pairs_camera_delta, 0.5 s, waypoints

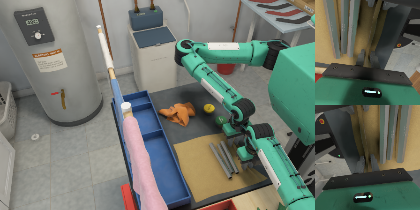R 329 163 1094, 5 70 72, -96 24 -17, 20. L 361 245 1012, 5 69 72, 96 -23 16, 19. Base. Camera 923, -5 -70 -71

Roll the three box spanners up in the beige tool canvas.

R: position x=-5 y=+3 z=+1 rotation rx=+0.3 ry=-0.2 rz=+0.1 grip=-10 | L: position x=-5 y=+3 z=+0 rotation rx=+0.1 ry=-0.1 rz=+0.1 grip=-9 | base forward=+0 left=+0 turn_left=+0.0
